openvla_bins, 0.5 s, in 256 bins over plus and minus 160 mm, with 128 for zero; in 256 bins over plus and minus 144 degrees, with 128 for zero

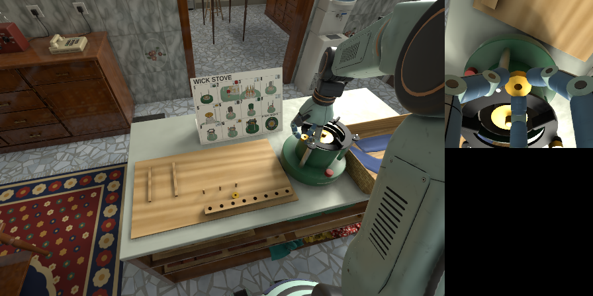R 278 -38 666, -1 64 76, -15 -76 64, 21, tips 0 -19 145, 15 9 145, -17 10 145. Base. Head -12 50. Camera 1534, 0 -64 -77

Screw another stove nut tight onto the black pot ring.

153 128 123 128 125 124 12 128 128 128 128 128 128 128 128 128 128 128 128 128 128
